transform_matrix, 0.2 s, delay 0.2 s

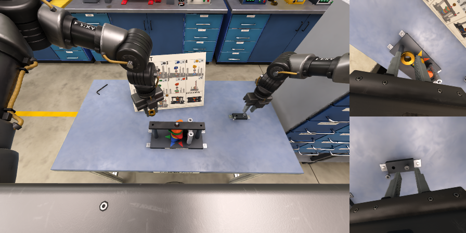R 550 -403 921, 0 0 -100, 9 -100 0, 31. L 458 103 1036, 1 1 -100, 52 -86 0, 31. Base. Head 0 57. Camera 120 0 1524, 54 0 -84, 0 -100 0
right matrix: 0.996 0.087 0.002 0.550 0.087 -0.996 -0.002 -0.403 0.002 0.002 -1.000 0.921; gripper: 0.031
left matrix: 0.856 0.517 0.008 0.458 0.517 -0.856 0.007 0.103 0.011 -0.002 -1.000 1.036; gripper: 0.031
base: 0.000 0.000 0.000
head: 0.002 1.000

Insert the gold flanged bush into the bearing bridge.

right matrix: 0.996 0.087 0.002 0.549 0.087 -0.996 -0.001 -0.403 0.002 0.002 -1.000 0.920
left matrix: 0.868 0.496 0.005 0.420 0.496 -0.868 0.002 0.011 0.005 0.001 -1.000 1.045; gripper: 0.019
